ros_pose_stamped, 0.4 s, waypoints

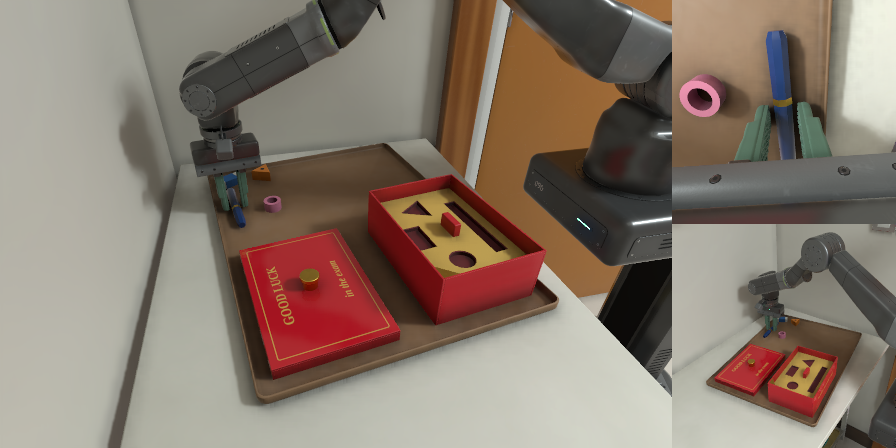R 746 -150 22, 1 0 -100, 98 18 1, 24. Base. Camera 670 538 433, -14 -81 -58, -98 18 -2
pose: {position: {x: 0.7463, y: -0.1496, z: 0.0221}, orientation: {x: 0.638, y: 0.770, z: 0.002, w: 0.002}}
gripper: {position: 0.0242}
base: {forward: 0.0000, left: 0.0000, turn_left: 0.000}

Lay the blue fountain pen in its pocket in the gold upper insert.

pose: {position: {x: 0.7465, y: -0.1499, z: 0.0340}, orientation: {x: 0.638, y: 0.770, z: 0.001, w: 0.000}}
gripper: {position: 0.0081}
